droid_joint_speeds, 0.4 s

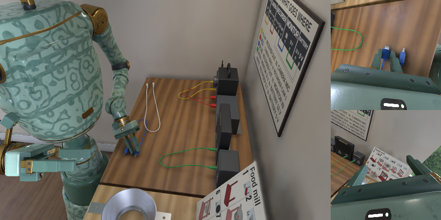R joints -14 41 21 141 -127 44 -58, 418 -272 1247, 87 49 -9, 44 -65 62, 110. L joints -4 31 -57 115 1 -62 10, 285 74 865, 58 -30 -76, -81 -30 -50, 23. Torso joints 473. Base. Camera 744 -469 1632, -38 69 -62, 89 46 -3

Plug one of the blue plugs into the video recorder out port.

[0.00, 0.00, 0.00, 0.00, 0.00, 0.00, 0.00, 0.00, 0.39, 0.12, 0.05, -0.07, 1.35, -0.14, -0.18, 0.79, 0.000, 0.000, 0.000, 0.000]
